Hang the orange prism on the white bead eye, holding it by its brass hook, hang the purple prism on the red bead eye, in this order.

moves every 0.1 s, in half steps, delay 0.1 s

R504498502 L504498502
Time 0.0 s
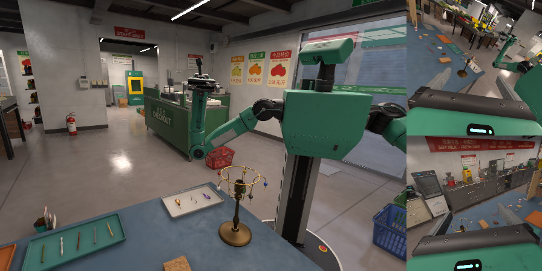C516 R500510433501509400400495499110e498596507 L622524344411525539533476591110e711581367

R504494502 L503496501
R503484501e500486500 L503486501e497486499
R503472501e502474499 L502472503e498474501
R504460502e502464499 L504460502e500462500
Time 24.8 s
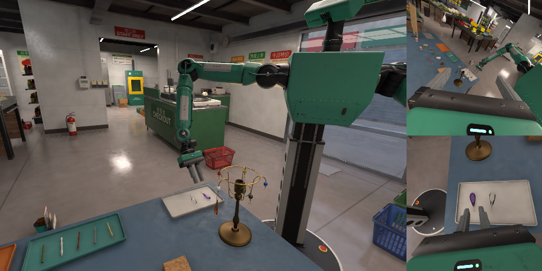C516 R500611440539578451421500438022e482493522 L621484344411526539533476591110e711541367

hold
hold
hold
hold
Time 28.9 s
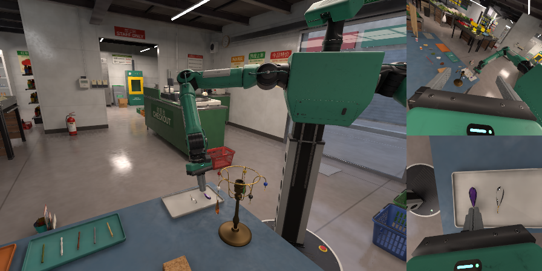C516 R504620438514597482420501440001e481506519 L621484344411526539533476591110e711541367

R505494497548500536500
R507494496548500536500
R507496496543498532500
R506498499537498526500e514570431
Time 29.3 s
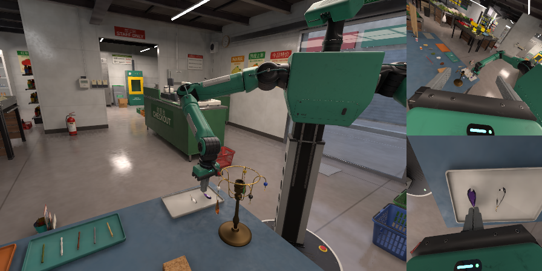C516 R504618437488598515420500440001e482523510 L621484344411526539533476591110e711541367

R507498500529500520500
R506496501517500513500
R504498502
hold
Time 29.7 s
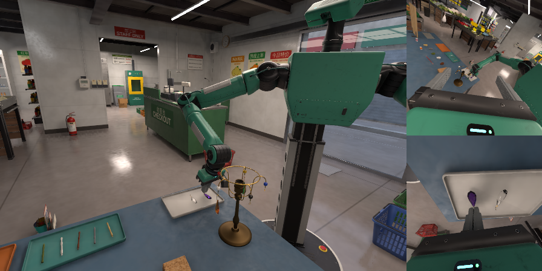C516 R504618436476592532420500440001e485533500 L621484344411526539533476591110e711541367

R503498501501500502500
hold
hold
hold
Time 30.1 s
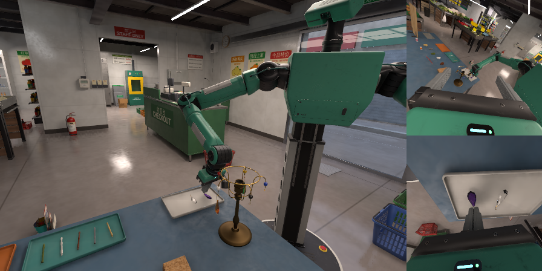C516 R504618436475591532420500440001e485534499 L622484344411526539533476591110e711541367

hold
R502498503500500500512
hold
hold
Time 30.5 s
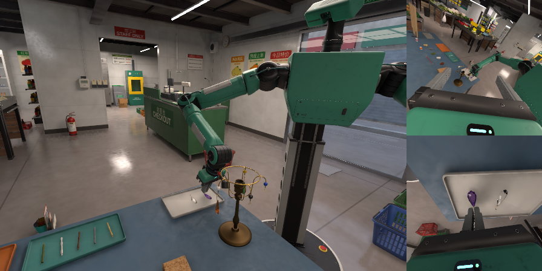C516 R504618437475591532420500440012e485534499 L621484344411526539533476591110e711541367

hold
R501498502496500498500
R499500503490500492500
R499500506479500485500
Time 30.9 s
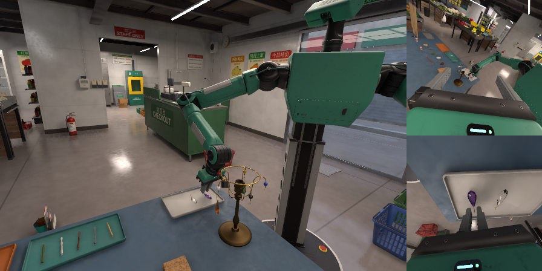C516 R504618436477592531420500440013e485534499 L621484344411526539533476591110e711541367

R498502508464500473500
R494502509452500464500
R494500509445502461500
R495500508446502463500
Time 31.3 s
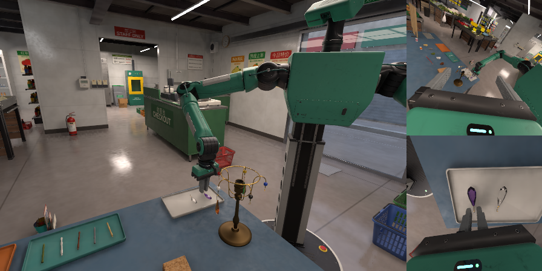C516 R503619438497600504421501439013e482521511 L621484344411526539533476591110e711541367

R496500505453500466500
R496500505458500470500
R496500505463502474500
R493502504469502479500
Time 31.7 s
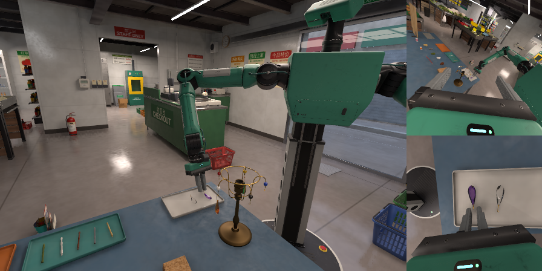C516 R503620439522594472421501439013e481505520 L621484344411526539533476591110e711541367

R495502503477502486500
R499500503485500491500
R501498502
hold
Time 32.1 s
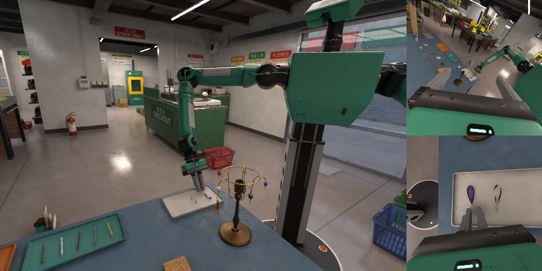C516 R502621440531586459420500439013e482502521 L621484344411526539533476591110e711541367

hold
hold
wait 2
R510500496504504495500
R516500492508506490500
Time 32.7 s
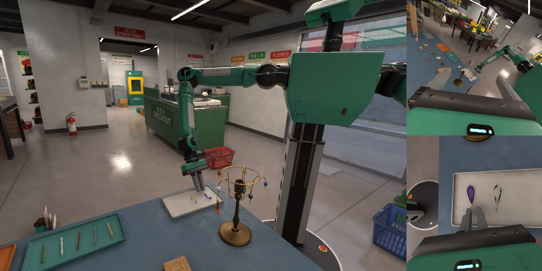C516 R502621439532586459420500440013e482502521 L621484344411526539533476591110e711541367

R513500494506504494500
hold
hold
R502498503
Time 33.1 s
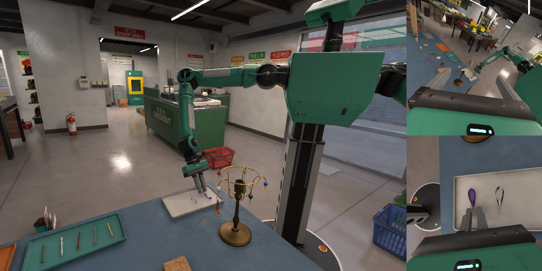C516 R504621438534586461419505442013e482504521 L621484344411526539533476591110e711541367

hold
hold
R501498502500500500487
hold
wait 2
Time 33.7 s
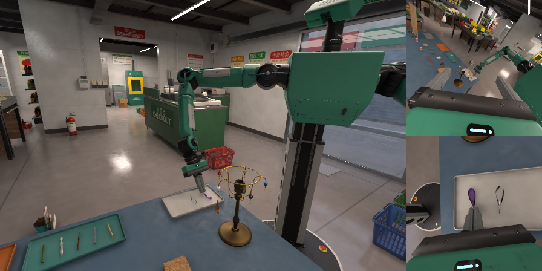C516 R504621438534586461419506442001e482504521 L621484344411526539533476591110e711541367

hold
hold
R504490500
R505482497
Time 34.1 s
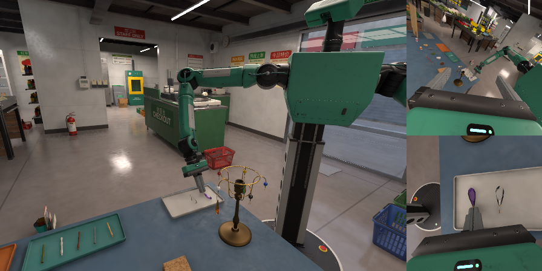C516 R504621438534586461419506442001e482504521 L621484344411526539533476591110e711541367

R507470493
R510458489
R508448483499498498500
R506442475496496498500
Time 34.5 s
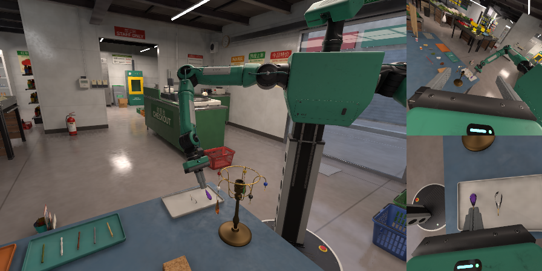C516 R505614436534586461419506442001e482500521 L621484344411526539533476591110e711541367

R501440460493494497500
R498436443491490496500
R493434431487486494500
R490434424482486490500
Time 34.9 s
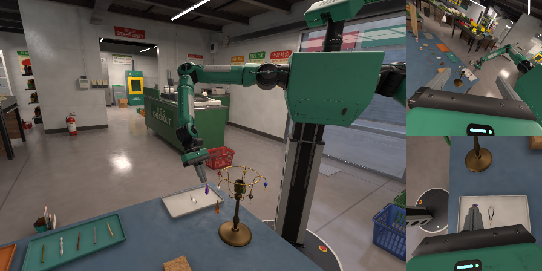C516 R505601427538583459423504437001e482497522 L621484344411526539533476591110e711541367

R491436421478486488500
R495438423478486488500
R506448433483488487500
R518458442486490490500
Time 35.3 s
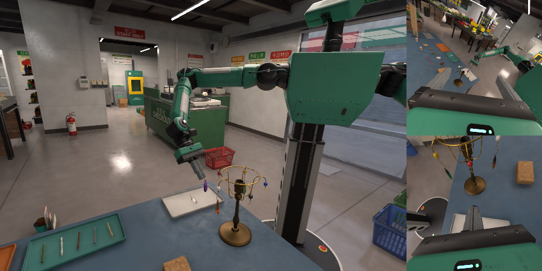C516 R503588410550572452430501428001e481503519 L621484344411526539533476591110e711541367

R526474458
R527486472496498498500
R523492484
R514494492
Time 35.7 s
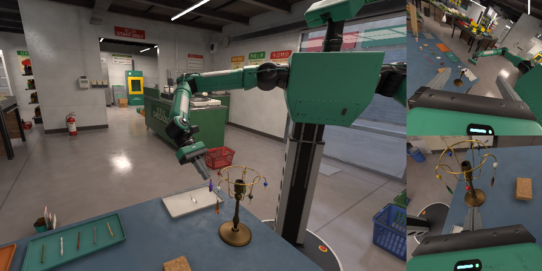C516 R508584402555568451433500426001e481510515 L621484344411526539533476591110e711541367

R507496496
R504498500
hold
hold
hold
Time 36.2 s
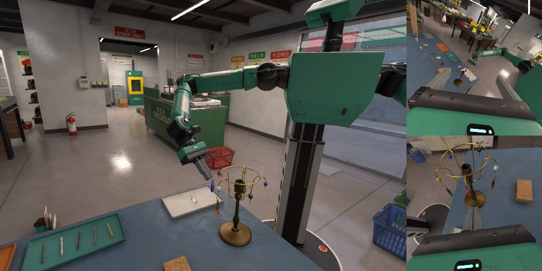C516 R509583401555568451433500426001e481511514 L621484344411526539533476591110e711541367

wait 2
R511498498
R517498494
R523500491
R521500489
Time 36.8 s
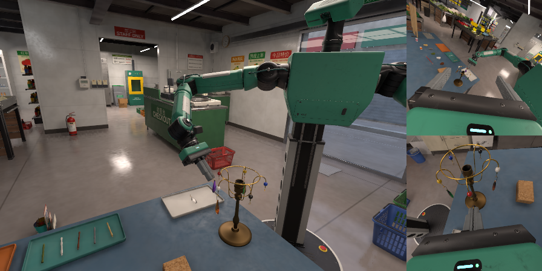C516 R511584400555568451433500426001e481512514 L621484344411526539533476591110e711541367

R517498489
R512498493
R508498498
hold
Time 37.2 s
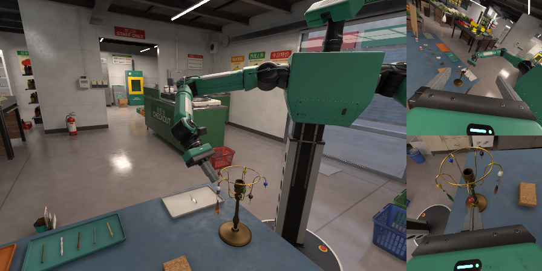C516 R514584398555568451433500426001e481514512 L621484344411526539533476591110e711541367

hold
hold
hold
hold
R505496497
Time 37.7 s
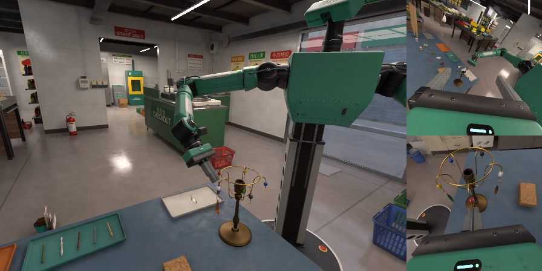C516 R514584398555568451433500426001e481514512 L621484344411526539533476591110e711541367

R509496495
hold
R506498499
R506500499
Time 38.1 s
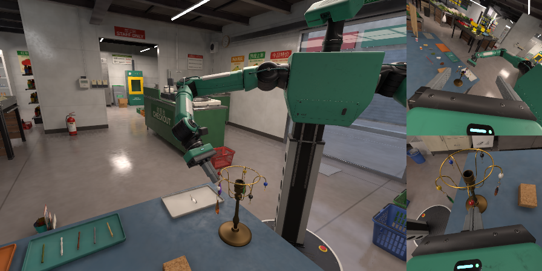C516 R515584397555568451433500426001e481515512 L621484344411526539533476591110e711541367

R506500499
hold
hold
hold
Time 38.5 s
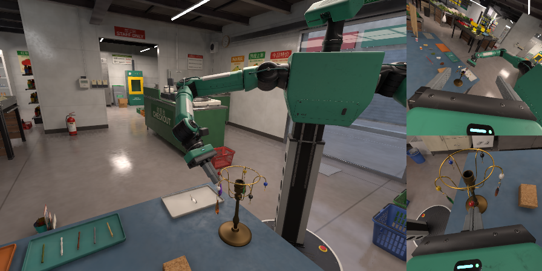C516 R515584396554568451433500426001e481516511 L621484344411526539533476591110e711541367

hold
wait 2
R503498501500500500521
hold
hold
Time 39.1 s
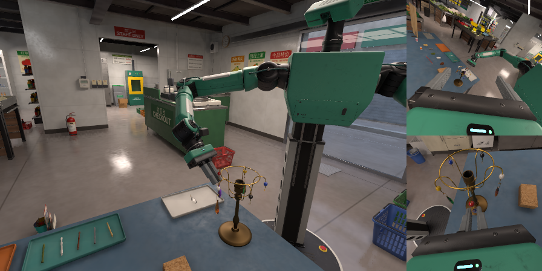C516 R515584396555568451433500426021e481516511 L621484344411526539533476591110e711541367

hold
hold
hold
hold
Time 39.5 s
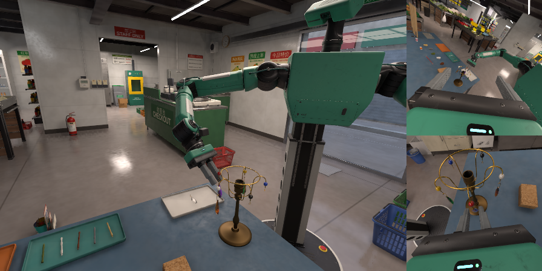C516 R515584396555568451433500426022e481516511 L621484344411526539533476591110e711541367

hold
hold
hold
hold
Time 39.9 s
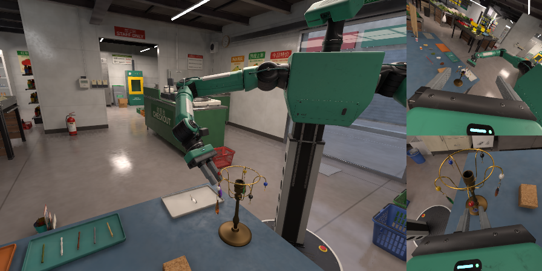C516 R515584396555568451433500426022e481516511 L621484344411526539533476591110e711541367

hold
hold
hold
hold
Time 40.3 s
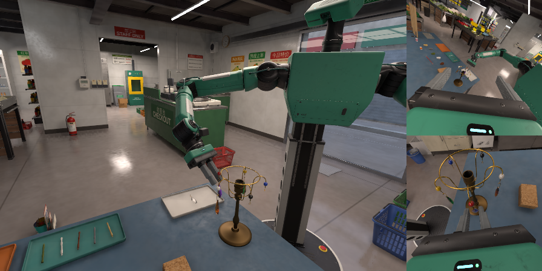C516 R515584396555568451433500426022e481516511 L621484344411526539533476591110e711541367

hold
R497494507
R488490515
R476482526
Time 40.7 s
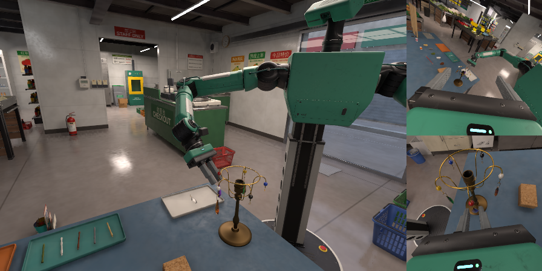C516 R514584397555568451433500426022e481516511 L621484344411526539533476591110e711541367

R464476536501500502500
R455468544503500505500
R449464550507500507500
R447460551509500511500
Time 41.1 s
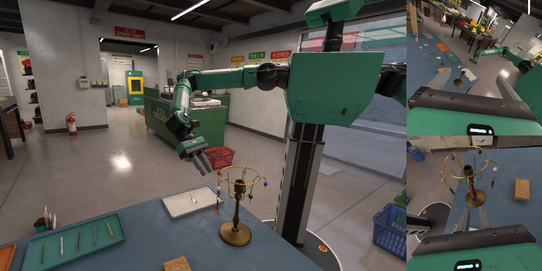C516 R506579405553570452433500426022e481507517 L621484344411526539533476591110e711541367

R449460550512498512500
R456464543510498513500
R465472535508500509500
R477480524506500506500
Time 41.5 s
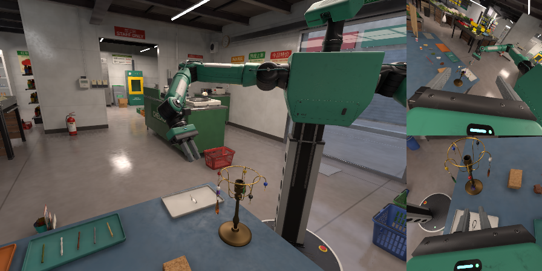C516 R495571414547578458433500426022e482494522 L621484344411526539533476591110e711541367

R488488515505500504500
R495494508
hold
hold
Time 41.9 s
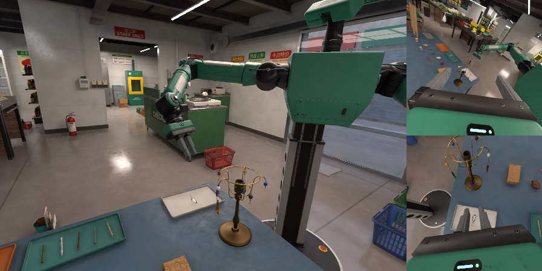C516 R492569417545580460433500426022e483490524 L621484344411526539533476591110e711541367

hold
hold
hold
hold
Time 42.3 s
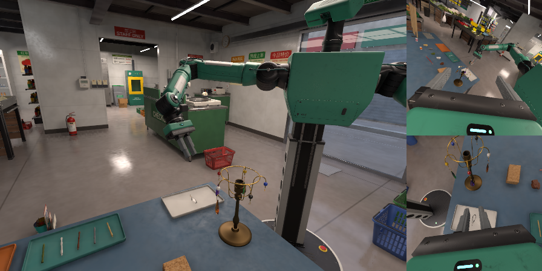C516 R492569417545580460433500426022e483490524 L621484344411526539533476591110e711541367

hold
hold
hold
hold
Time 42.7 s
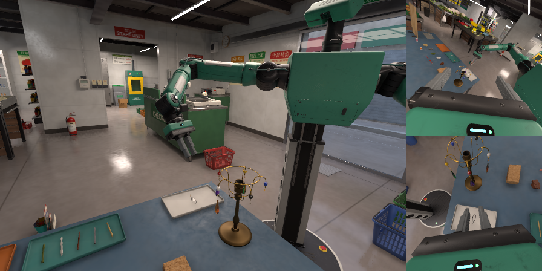C516 R492569417545580460433500426022e483490524 L621484344411526539533476591110e711541367

hold
hold
hold
hold
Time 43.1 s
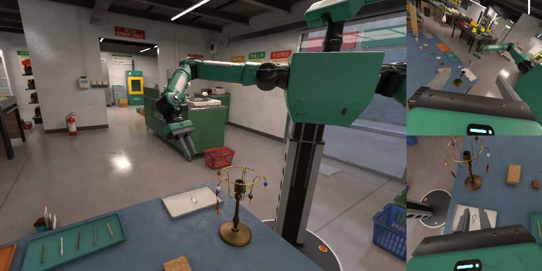C516 R492569417545580460433501426022e483490524 L621484344411526539533476591110e711541367

hold
hold
hold
hold
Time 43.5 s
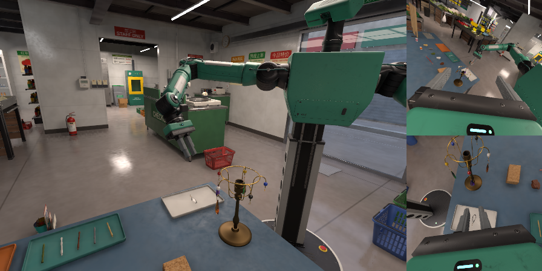C516 R492569417545580460433500426022e483490524 L621484344411526539533476591110e711541367

hold
hold
hold
hold
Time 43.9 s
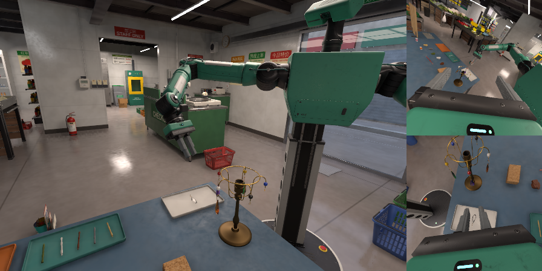C516 R492569417545580460433500426022e483490524 L621484344411526539533476591110e711541367

hold
hold
hold
hold
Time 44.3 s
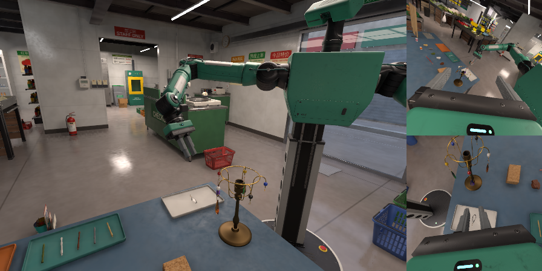C516 R492569417545580460433500426022e483490524 L621484344411526539533476591110e711541367

hold
hold
hold
hold
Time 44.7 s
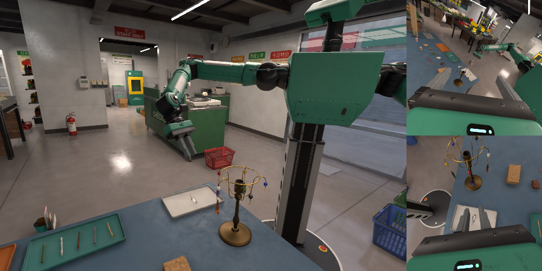C516 R492569417545580460433500426022e483490524 L621484344411526539533476591110e711541367

hold
hold
hold
hold
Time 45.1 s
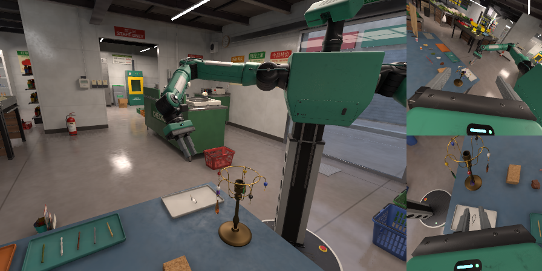C516 R492569417545580460433500426022e483490524 L621484344411526539533476591110e711541367

done
